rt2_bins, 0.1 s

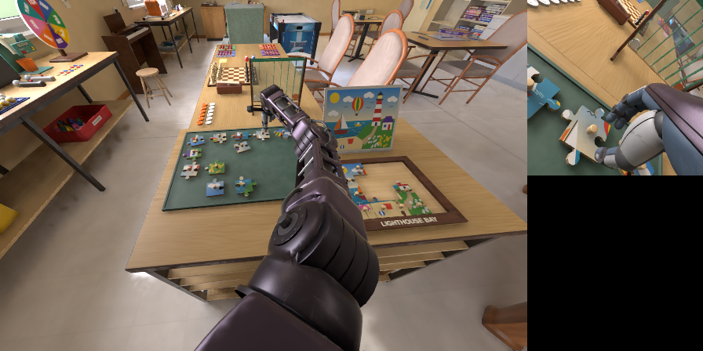R 432 -679 65, 0 1 -100, 55 -84 -1, 31, tips 13 17 105, 20 61 106, 5 61 105, -8 34 55, -18 34 49. Base. Head -60 48. Camera 90 -73 509, 33 -58 -74, -87 -50 0

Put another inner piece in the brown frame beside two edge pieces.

0 130 127 128 128 128 129 155 128 128 128 128 128 128 128 128 128 128 128 128 128 128 128 128 128 128 128 128
